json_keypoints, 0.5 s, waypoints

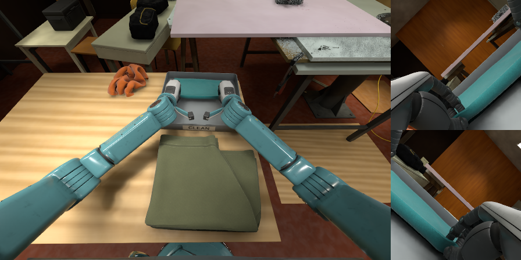R 698 -112 753, 54 -2 -84, 84 -3 54, 5, tips 16 38 123, 24 58 126, 4 59 124. L 705 76 751, 54 -2 -84, -84 3 -54, 7, tips 15 -37 123, 21 -58 125, 4 -60 124. Base. Head 0 55. Camera 204 0 1209, 57 0 -82, 0 -100 0
{"right": {"points": [632.5, -109.7, 853.7, 687.2, -111.9, 746.2, 708.3, -112.7, 759.9], "thumb": [15.8, 38.2, 123.2], "index": [23.8, 57.7, 125.5], "middle": [4.0, 59.0, 124.2]}, "left": {"points": [639.6, 78.8, 852.1, 693.2, 76.8, 743.9, 715.8, 75.8, 758.5], "thumb": [15.0, -37.0, 123.4], "index": [21.2, -58.2, 124.7], "middle": [4.3, -59.6, 124.1]}, "base": [0.0, 0.0, 0.000], "head": [0.000, 0.961]}

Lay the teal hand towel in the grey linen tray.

{"right": {"points": [632.5, -109.8, 852.7, 674.3, -111.5, 736.8, 721.3, -113.4, 767.4], "thumb": [15.2, 21.3, 124.1], "index": [20.7, 73.1, 125.4], "middle": [4.1, 72.4, 125.6]}, "left": {"points": [639.5, 78.9, 852.0, 680.8, 77.3, 735.9, 728.2, 75.3, 766.5], "thumb": [15.1, -20.2, 124.0], "index": [21.2, -73.1, 125.2], "middle": [4.1, -73.2, 125.4]}, "head": [-0.002, 0.960]}
